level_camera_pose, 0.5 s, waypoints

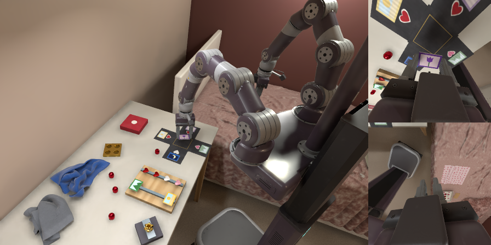R 437 640 1037, 0 100 0, 19 0 98, 20. L 73 837 910, 4 99 -12, 100 -3 9, 55. Base. Camera 1676, 6 63 77, 100 -9 0
R609660509500600500519500598020 L518709477504599488600497509055 B500500500

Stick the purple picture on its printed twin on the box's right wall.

R609660509500600500519500598019 L530712512499600499594500465052
